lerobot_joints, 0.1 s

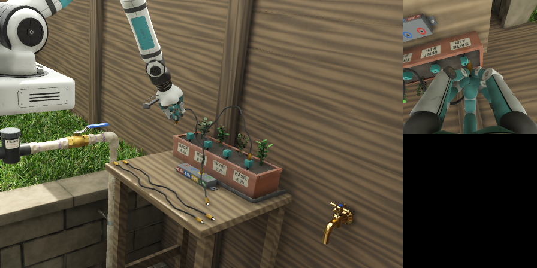R joints -14 48 100 51 -5 -61, 719 153 1003, 56 8 -83, 75 38 54, 12, tips 0 -15 147, 14 -3 148, 5 4 141, 13 -17 93, -5 -4 141. Torso joints 865. Camera -270 -1042 1432, 65 69 -31, 75 -66 10
{"j1.pos": -14.4, "j2.pos": 48.4, "j3.pos": 100.3, "j4.pos": 50.9, "j5.pos": -4.8, "j6.pos": -61.2, "grip.pos": 8, "thumb_x.pos": 0.0, "thumb_y.pos": -15.3, "thumb_z.pos": 147.1, "index_x.pos": 14.5, "index_y.pos": -2.8, "index_z.pos": 147.9, "middle_x.pos": 4.6, "middle_y.pos": 3.9, "middle_z.pos": 141.1, "ring_x.pos": 12.8, "ring_y.pos": -16.6, "ring_z.pos": 93.3, "little_x.pos": -5.4, "little_y.pos": -4.3, "little_z.pos": 141.3, "t1.pos": 864.7}

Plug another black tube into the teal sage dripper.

{"j1.pos": -14.9, "j2.pos": 50.9, "j3.pos": 97.5, "j4.pos": 52.9, "j5.pos": -9.3, "j6.pos": -70.6, "grip.pos": 7, "thumb_x.pos": 0.0, "thumb_y.pos": -6.3, "thumb_z.pos": 142.1, "index_x.pos": 4.7, "index_y.pos": -2.2, "index_z.pos": 143.5, "middle_x.pos": -7.5, "middle_y.pos": -10.5, "middle_z.pos": 126.1, "ring_x.pos": 12.6, "ring_y.pos": -17.1, "ring_z.pos": 94.0, "little_x.pos": 12.8, "little_y.pos": 3.9, "little_z.pos": 125.8, "t1.pos": 864.7}
